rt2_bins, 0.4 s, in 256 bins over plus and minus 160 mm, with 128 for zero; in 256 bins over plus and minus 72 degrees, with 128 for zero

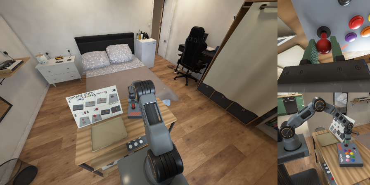R 587 -58 111, -1 1 -100, -32 -95 0, 33. Base. Camera 16 133 817, 68 -30 -67, -40 -92 0

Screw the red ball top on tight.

0 128 128 128 127 127 43 255 128 128 128
